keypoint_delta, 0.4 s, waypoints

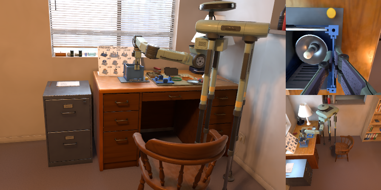R -33 446 2164, 0 100 1, 27 1 -96, 2. Base. Camera 576, 1 31 95, 100 -5 0

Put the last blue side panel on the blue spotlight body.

R500500500496499513504499486 B500500500
